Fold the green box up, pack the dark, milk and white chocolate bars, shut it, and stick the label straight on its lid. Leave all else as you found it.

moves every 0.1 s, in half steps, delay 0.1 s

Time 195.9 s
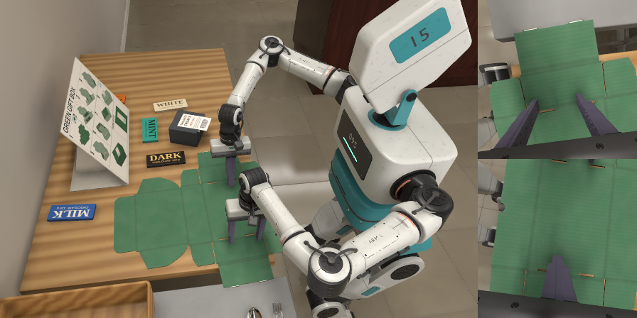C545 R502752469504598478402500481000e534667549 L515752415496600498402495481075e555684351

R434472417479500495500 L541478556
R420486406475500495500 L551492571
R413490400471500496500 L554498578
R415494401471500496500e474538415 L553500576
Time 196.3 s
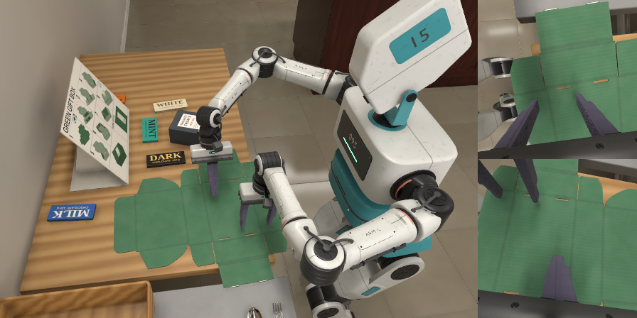C545 R490746453507594465402501481000e528671537 L523748426494600498402494481075e552681356

R431514420479500497500 L548506570
R451534442488500499500 L541512560
R473540469 L527518540
R490536489 L514522520
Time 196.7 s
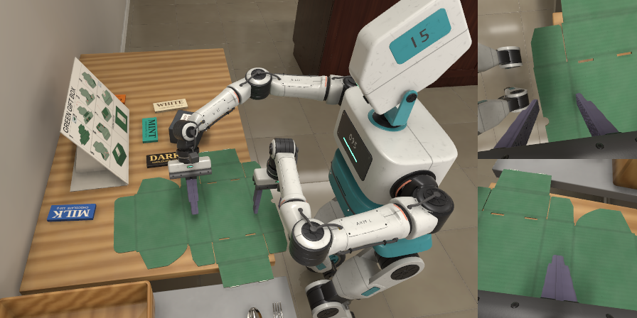C545 R474750435511587451402501480000e523680518 L535750442494600498402494481075e547682368

R497528499499502503500 L506514508
R501526502
L497502499
hold
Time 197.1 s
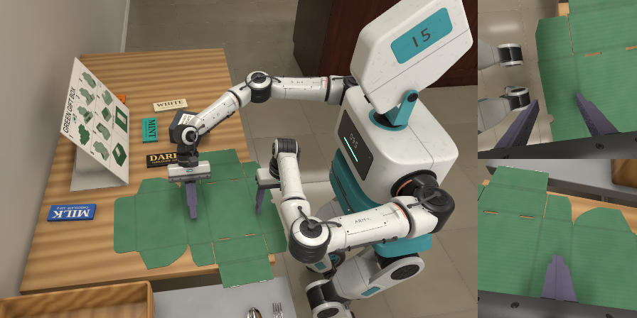C545 R474752434509586450402499481000e523682517 L536752444494600498402494481075e547683370

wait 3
L497502499
L495502498
hold
hold
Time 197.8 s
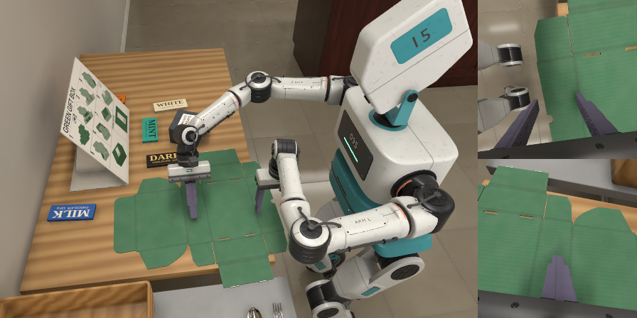C545 R474752434509586450402499481000e523683517 L536752444494600498402494481075e547683370

hold
L497506499500498500500
L495510498
L495512498500498500500
L495512498502496499500
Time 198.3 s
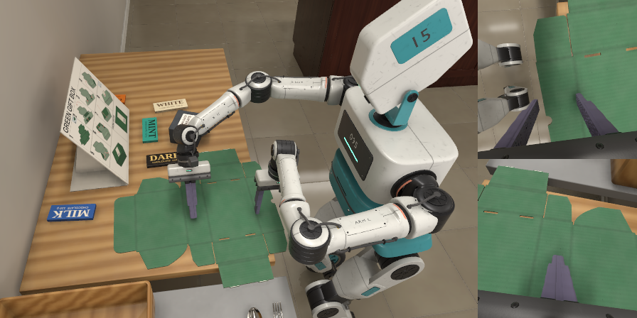C545 R474752434509586450402500481000e523683517 L535753444494600498402493480075e547684370

L492508497
L487504497
L482504495
L479504495
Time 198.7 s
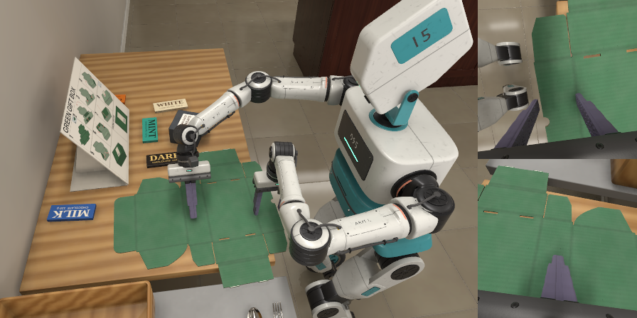C545 R474752434509586450402499481000e523683517 L534754443494600499403494478074e547685370

L483504497
R501526502 L485504496499500498500
L486498498502500490500
L487492497505500482500
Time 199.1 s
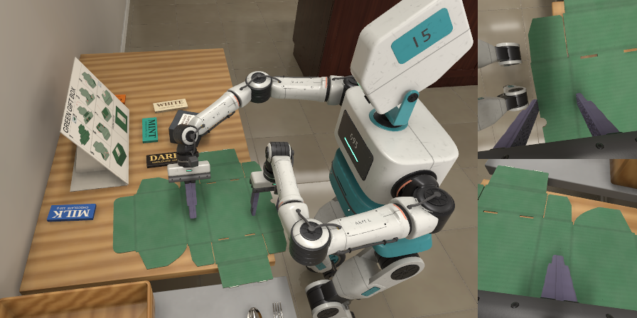C545 R473752434509586450402499481000e523683517 L532754443496600499402496479076e547685370

L487488495505500475500
L487486495506500472500
L486488498507498470500
L485488496507498470500
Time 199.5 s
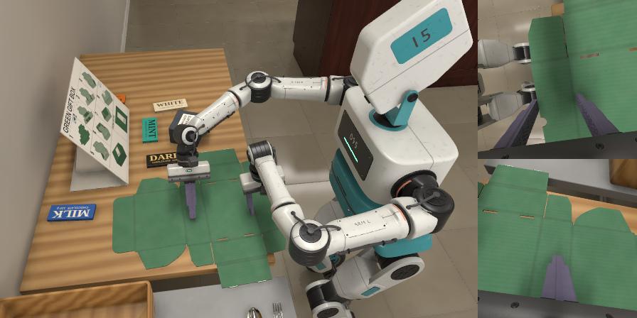C545 R473752434508586450402498481000e523683517 L532751443517599503404517480076e547686370

L485490496506498472500
L491488500505500479500
L483476497498500505500
L473462495492500533500
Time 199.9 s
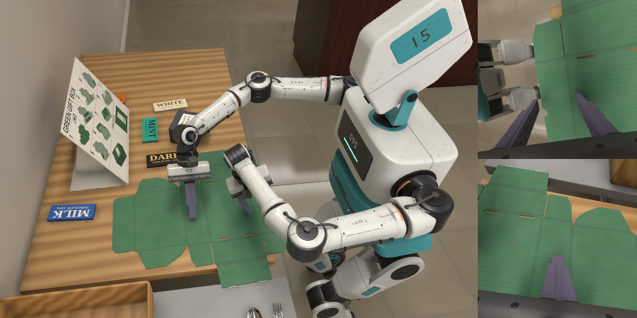C545 R473752434508586450402499481000e523682517 L529748442533594507408534479075e546688373

L466458494489500550500
L468464494488500553500
L489484496493500535500
L520506504496500515500
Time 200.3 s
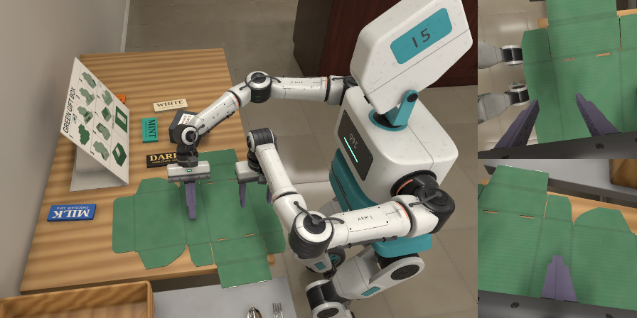C545 R473752434508586450402499481000e523683517 L523740441498600500402498478075e547678370

L547512510496500515500
L563510515493500526500
L553528512491500536500
L528548506493500535500
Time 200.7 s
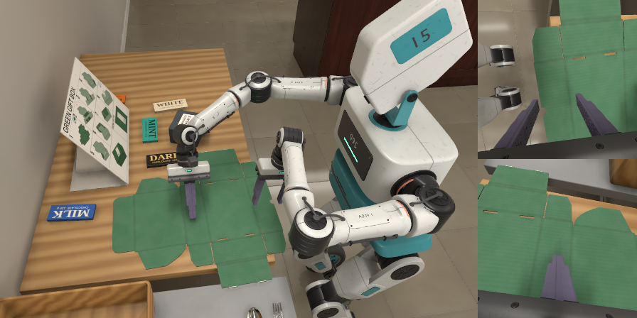C545 R473752434508586450402499481000e523683517 L534742443481598495404480479075e547675371

L489542496
L454526489501500493500
L445518487506500472500
L455518491509500460500
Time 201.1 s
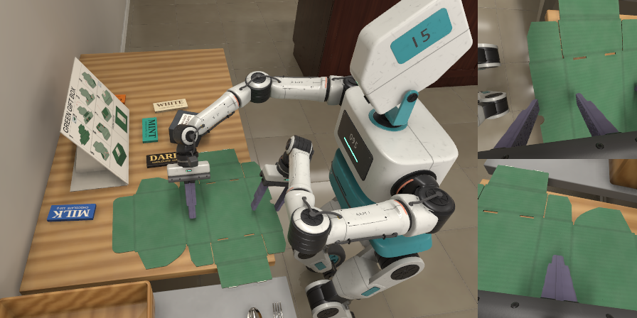C545 R473752434508586450402499481000e523683517 L530750442475597494406474479075e546677373

L470514493508500462500
L483510497508500471460
L492506497505500484460
L496504497502500495460
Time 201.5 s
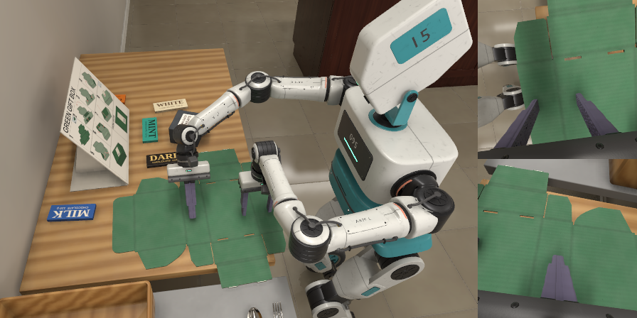C545 R473752434508586450402499481000e523682517 L524752441500600500402500478075e547682370

hold
L498500501500500500460
L498500501500500500465
hold
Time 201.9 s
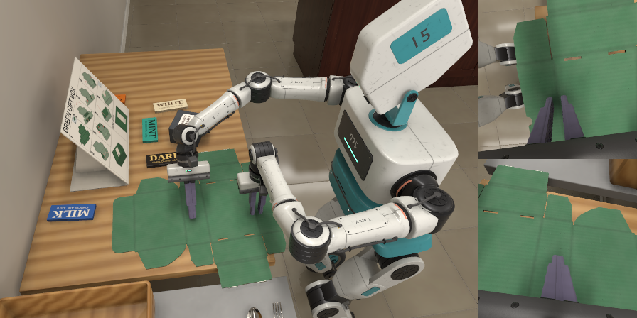C545 R473752434508586450402499481000e523683517 L524752441500600500402501478007e547683370

hold
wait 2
L504480500500500500540
L513454503500500500540
L522430505498500501540
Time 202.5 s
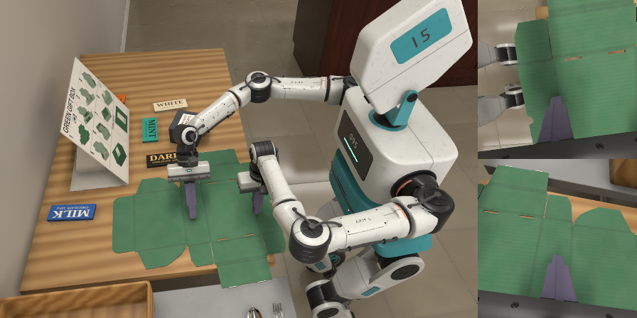C545 R473752434508586450402499481000e523683517 L525751441500600500402500478000e547681370

L532428506499500503540
L540482509499500507540
L539544507497500508534
L522566505498502505500
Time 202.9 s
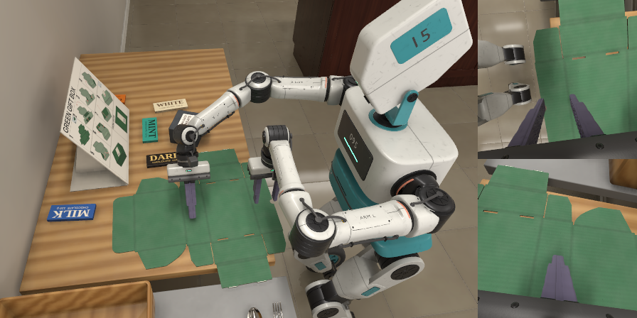C545 R473752434508586450402499481000e523683517 L532739443497600499402496478060e547675369

L504560500
L496542497
L495526498
L493518499
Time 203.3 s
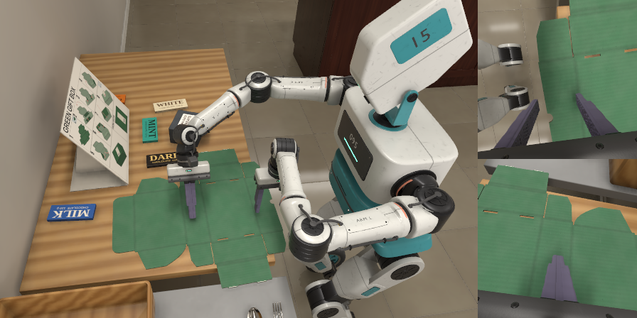C545 R473752434508586450402499481000e523683517 L535751443494600498402494479074e547681370

L493516499
L491512500
L488506499
L483504497
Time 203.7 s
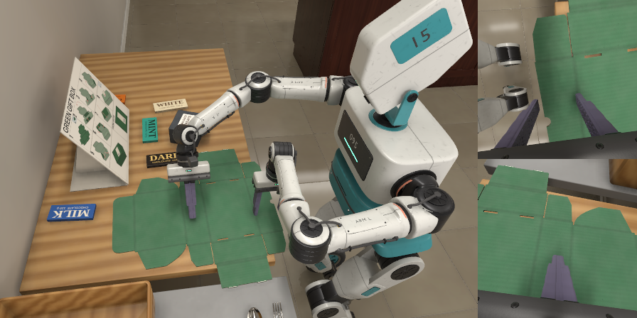C545 R473752434508586450402499481000e523683517 L534754443494600498402494479074e547682370

L479504495
L482504495
L485504496499498498500
L485498496502498490500
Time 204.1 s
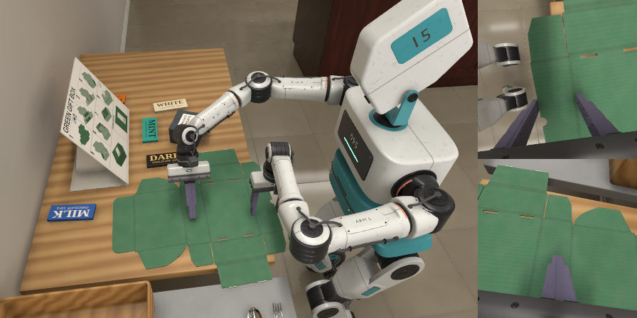C545 R473752434508586450402498481000e523683517 L532754443495600499402494480075e547682370

L484494495505498482500
L484490495505498478500
L484486495505498473500
R508528503 L483486497507498470500
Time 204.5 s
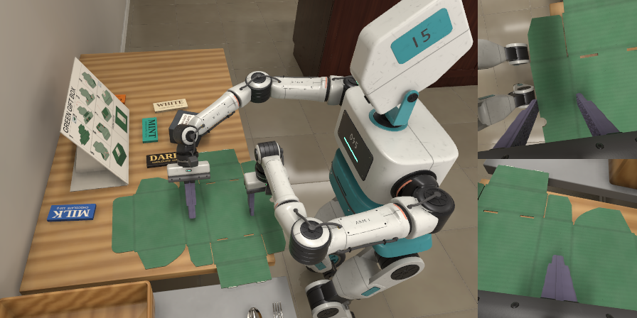C545 R473752434508586449402498481000e523683517 L531752443508600501402508480076e547684370

L482488495507498470500
L482490495507498474500
L480488496505498482500
L471476495499498507500
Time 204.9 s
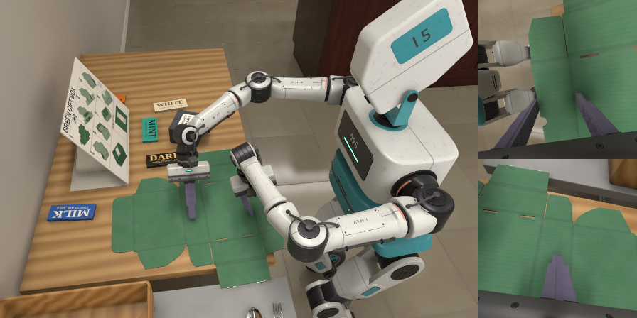C545 R473752434508586449402498482000e523683517 L530749442531595506407532481075e546686373

L461464493493498535500
L453458490488498553500
L455462491488498557500
L479484495493498539500
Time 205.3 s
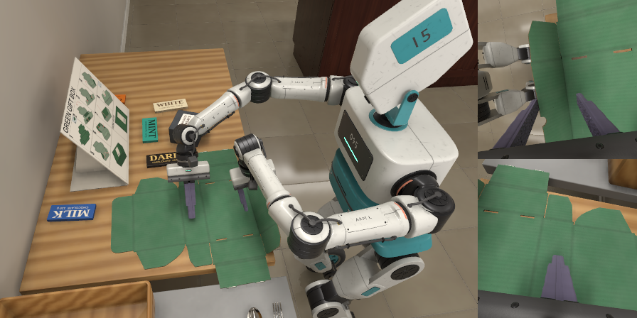C545 R472752434508586449402498482000e523683517 L526744442519598504404520480077e546679371

L507506501495500518500
L538512508495500521500
L558512514493498530500
L553528512492500538500
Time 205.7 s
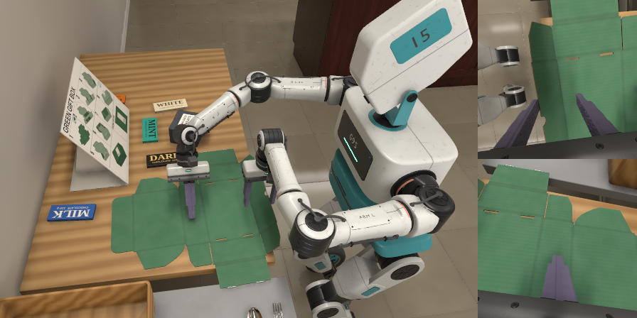C545 R472752434508586449402498482000e523683517 L528741442492600498403492479075e547675369

L529546505491500536500
L490540498497500517500
L455526491502500495500
L446520486505500473500
